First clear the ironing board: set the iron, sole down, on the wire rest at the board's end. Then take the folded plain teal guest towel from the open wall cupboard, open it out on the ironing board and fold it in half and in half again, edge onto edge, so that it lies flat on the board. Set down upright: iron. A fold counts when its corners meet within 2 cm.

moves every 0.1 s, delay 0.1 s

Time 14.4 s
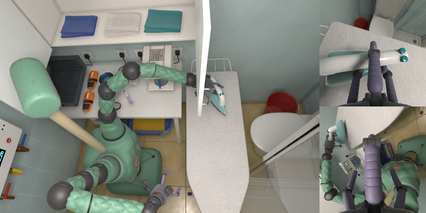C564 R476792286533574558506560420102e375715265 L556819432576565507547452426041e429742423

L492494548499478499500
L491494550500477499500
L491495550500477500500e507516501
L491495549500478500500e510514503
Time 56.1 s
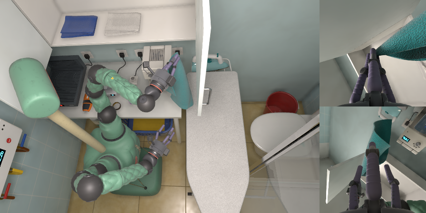C564 R477791354554500584458587527070e402721272 L493696404555490583496599515006e393721406

hold
hold
hold
hold
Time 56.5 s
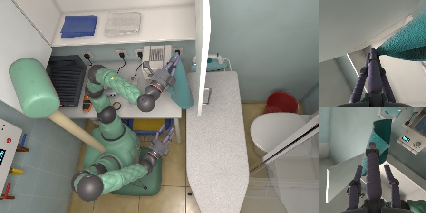C564 R477791354554500584458587527070e402721272 L493696404555490583496599515006e393721406

hold
hold
hold
hold
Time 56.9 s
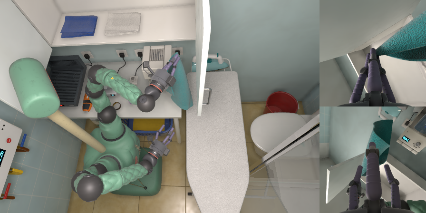C564 R477791354554500584458587527070e402721272 L493696404555490583496599515006e393721406

hold
hold
hold
hold
